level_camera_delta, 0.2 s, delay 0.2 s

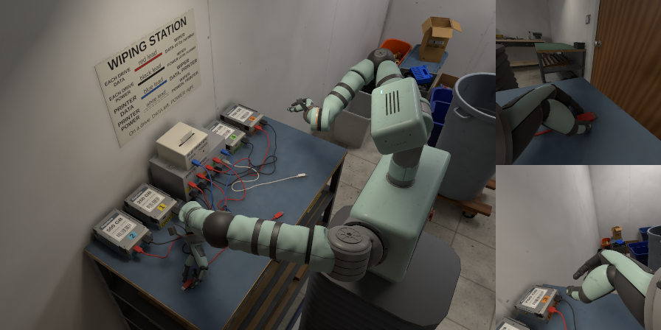R 160 900 1178, -71 51 49, 57 0 82, 7, tips 13 25 104, 13 54 105, 5 36 62. L -183 1121 598, -45 69 -57, -78 1 63, 9, tips 14 -25 105, 13 -56 107, 5 -37 62. Base. Camera 1132, 0 71 70, 100 0 0

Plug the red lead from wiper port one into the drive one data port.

R499500500500500500501t500500500i500500500m500500500 L498502500500500500491t501477491i504527489m500500497
